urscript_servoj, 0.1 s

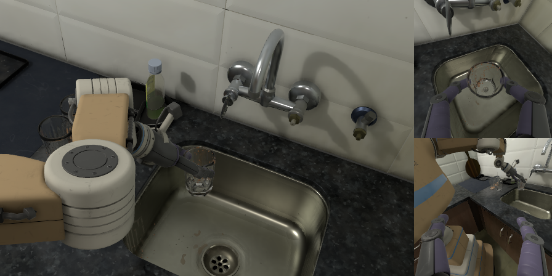R joints 47 46 -34 117 -66 29 160, 306 -86 1107, -18 92 -34, 97 11 -20, 126, tips 0 -74 146, 0 74 147. L joints 88 -19 103 101 63 -49 -53, 528 429 967, 72 6 -70, 28 -94 21, 55, tips 0 41 146, 0 -30 146. Torso joints 552. Camera 292 -90 1643, 30 62 -73, 93 -37 7
servoj([0.8275, 0.8039, -0.5985, 2.0415, -1.1545, 0.5015, 2.7895]) # right
rq_move(0) # right
set_thumb([0.000, -0.074, 0.146]) # right
set_index([0.000, 0.074, 0.147]) # right
servoj([1.5405, -0.3338, 1.7932, 1.7636, 1.0989, -0.8597, -0.9272]) # left
rq_move(144) # left
set_thumb([0.000, 0.041, 0.146]) # left
set_index([0.000, -0.030, 0.146]) # left
set_torso([0.552])

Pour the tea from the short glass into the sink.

servoj([1.5017, -0.2862, 1.7571, 1.8232, 1.0759, -0.9236, -1.0003]) # left
rq_move(174) # left
set_thumb([0.000, 0.017, 0.141]) # left
set_index([0.000, 0.003, 0.135]) # left
